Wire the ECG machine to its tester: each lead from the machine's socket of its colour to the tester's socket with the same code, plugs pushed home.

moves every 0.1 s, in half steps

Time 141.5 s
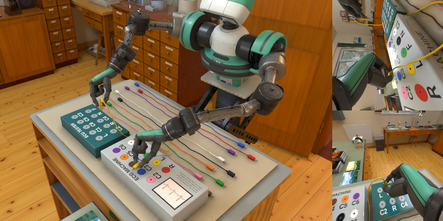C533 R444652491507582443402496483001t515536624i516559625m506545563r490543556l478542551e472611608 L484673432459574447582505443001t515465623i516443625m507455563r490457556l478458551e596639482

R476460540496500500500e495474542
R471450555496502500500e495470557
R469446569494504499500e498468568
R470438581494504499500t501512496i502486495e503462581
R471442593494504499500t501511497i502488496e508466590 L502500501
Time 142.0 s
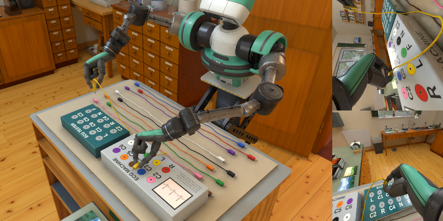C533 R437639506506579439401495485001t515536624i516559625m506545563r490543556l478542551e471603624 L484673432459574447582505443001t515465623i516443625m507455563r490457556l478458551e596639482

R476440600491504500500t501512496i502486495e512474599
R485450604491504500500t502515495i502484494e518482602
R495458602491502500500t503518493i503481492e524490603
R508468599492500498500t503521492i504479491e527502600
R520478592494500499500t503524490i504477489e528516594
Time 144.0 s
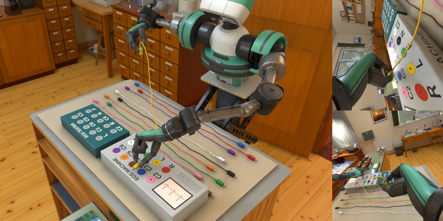C533 R480621549531560426411492456000t518536624i516558625m506545563r490543556l478542551e485626675 L485672432459574447582505443001t515465623i516443625m507455563r490457556l478458551e596639482

R500498500t499511496i501490496
Ri501489496
hold
hold
hold
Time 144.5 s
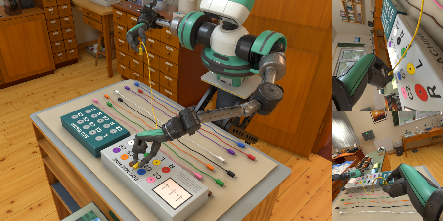C533 R479621549531560426411492456001t516536624i516559625m506545563r490543556l478542551e485626675 L485672432459574447582505443001t515465623i516443625m507455563r490457556l478458551e596639482

hold
hold
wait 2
Re498510495
Re494520490
Re491532487
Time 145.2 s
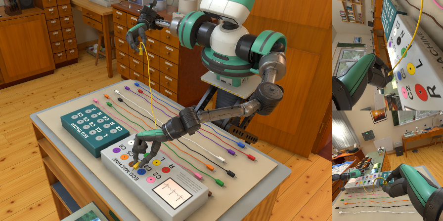C533 R480621549531560426411492456001t516536624i516559625m506545563r490543556l478542551e484628674 L485672432459574447582505443001t515465623i516443625m507455563r490457556l478458551e596639482

Re489540481
Re488548479
Rt500512496
hold
hold
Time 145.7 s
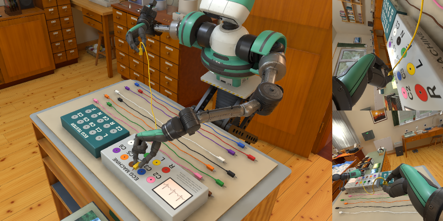C533 R479621548531560426411492456001t515536624i516559625m506545563r490543556l478542551e482636670 L484672432459574447582505443001t515465623i516443625m507455563r490457556l478458551e596639482

hold
R493506488e495488496 L500480500508494502500
R483512472e486492482 L500462500517486506500
R471520455503504499500 L499456497527476509500
R467526440503506499500 L500460496534470512500
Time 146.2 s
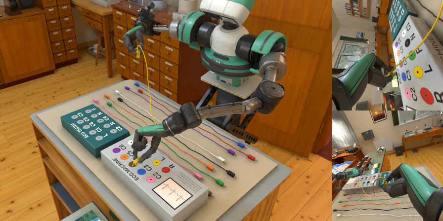C533 R476624543531560426410492456001t515536624i516559625m506545563r490543556l478542551e479637665 L485666432461578452587514452001t515465623i516443625m507455563r490457556l478458551e596637481

R466530433503508499500t500513496i502487495 L500460496538466514500
R466530433504510500500t501516495i503484494 L502462496540466513500
R468528433504510500500t502518493i504482492 L503460499542466514500
R468528433504510500500t503521492i504479491 L508462502540466515500
R465528434502512501500t504524490i503477489 L517468506540464515500e535482488
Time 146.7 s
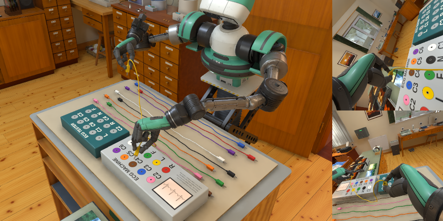C533 R467632525526563427407495462000t513537624i520558625m506545563r490543556l478542551e473648642 L485657432463588470593536490001t515465623i516443625m507455563r490457556l478458551e599634480

R465528434502512501500t505526489i501475488 L524474509540464513500e539486488
R465528434503512499500t508526489 L528478511540466513500e545490490
R465530434504510500500 L529482514542466514500
R463530433504510500500t510526489i504476489 L531486515542466514500
R463528433503512499500 L531488515540466513500
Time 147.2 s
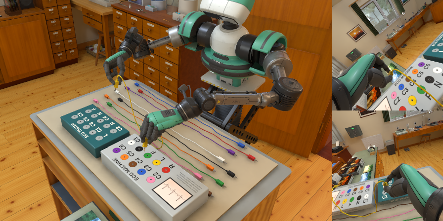C533 R458639507519566427405496471000t512536624i516558624m506545563r490543556l478542551e473652624 L492651436458590490584543534001t515465623i516443625m507455563r490457556l478458551e611631477

R462528435503512499500 L532490516540466513500
R464530436502512501500 L532494516542464514500
R464530436502512501500e511494441 L531504515542464514500
R464532436503512499500e513490440 L529514514542466514500
R464540441503510499500e516494443 L522526510542466514500
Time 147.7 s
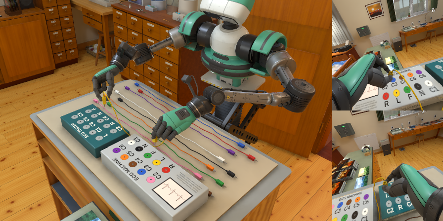C533 R449647489513568428402496480000t516536624i516558625m506545563r490543556l478542551e476651607 L500651440447584507561532573001t515465623i516443625m507455563r490457556l478458551e622633477

R470552448503510499500t503527488 L513532504540466513500
R475566464503510499500 L506538501540466513500
R482572478503510499500 L503538499540466513500
R489572490 L500536500537468511500
R495562496500504500500t502519493i503482493 L500532500531474510500
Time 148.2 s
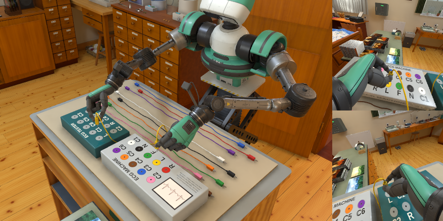C533 R444664479508570429401497486000t516537624i516558625m506545563r490543556l478542551e480654599 L501661441433573517532507595001t514465623i516443625m507455563r490457556l478458551e624638478

R496548500t502511496i502490496 L500534500522482506500
R498534499 L498536499512490503500
R500520500i502489496 L498528499505494503500
R500510500t501512496 L500516500502498501500e500500500
L500504500
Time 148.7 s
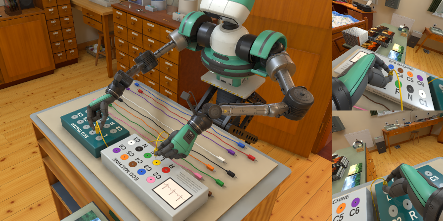C533 R443672479507570429401497487001t516536624i516559625m506545563r490543556l478542551e482657599 L501668441429568518522498598001t514465623i516443625m507455563r490457556l478458551e623642478

R499500502 L500500500
hold
hold
hold
R505502498503500499500 L503506499498500499500
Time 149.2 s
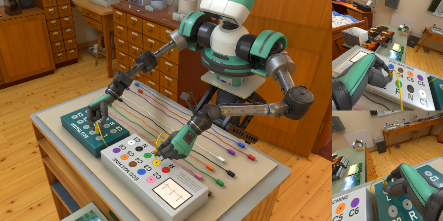C533 R443673479507570429401498487001t516536624i516559625m506545563r490543556l478542551e482657599 L501669441429568518522498597001t514465623i516443625m507455563r490457556l478458551e623641478

R508506497507500499500 L505512498496500500500
R506508496505500498500 L505514498496500500500
R501508498e496496498 L503512499t505474488i505525488
R500510500 L500512500
R499512502 L500510500
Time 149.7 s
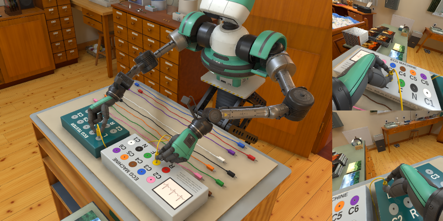C533 R444675479508572431401499487001t516536624i516559625m506545563r490543556l478542551e482657598 L502672440429569516522500597001t515465623i516443625m507455563r490457556l478458551e624643479

R499512502 L499508502
R499512502 L500510500
R500512500t501513496i502487496 L500510500
R500514500t500516494i502485494 L500510500
Rt501519493i503482493
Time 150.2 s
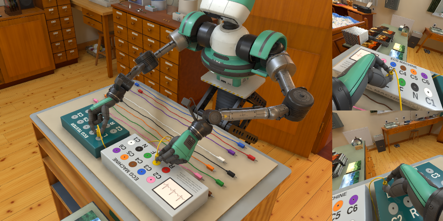C533 R444676479508572431401498487000t516536624i516559624m506545563r490543556l478542551e482657598 L502674440429568516522501597001t516465623i516443625m507455563r490457556l478458551e624644479

Rt501521492i504480492
Rt501524490i504478490
Rt501526489i502475488 Lt503474489
hold
Rt503526489
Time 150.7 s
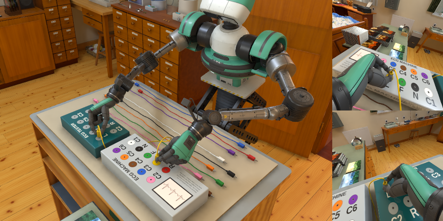C533 R444677479508572431401499487000t515537624i516558624m506545563r490543556l478542551e482658598 L502674440429568516522500597001t515465623i516443625m507455563r490457556l478458551e624644479

hold
Rt505531486i506472486 L498504499t504470486i506529485
R498508499t505534483i507469483 L498508499t504467483i507533482
R498512499t505534482i507468482 L497512501t504466483
R496518498 L496518500
